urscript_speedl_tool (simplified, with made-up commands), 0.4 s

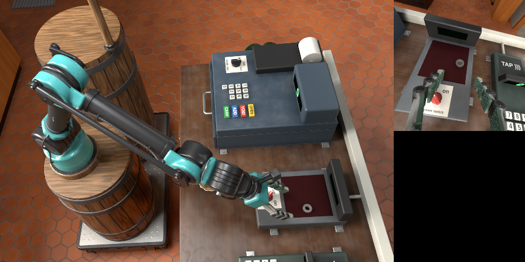R 160 1047 406, 66 75 1, 2 0 -100, 70. Camera 1156, -8 84 54, 100 10 0

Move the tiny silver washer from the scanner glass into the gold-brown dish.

speedl(in_tool([0.051, -0.002, 0.101, 0.01, 0.00, 0.01]), a=5)
rq_move(164)
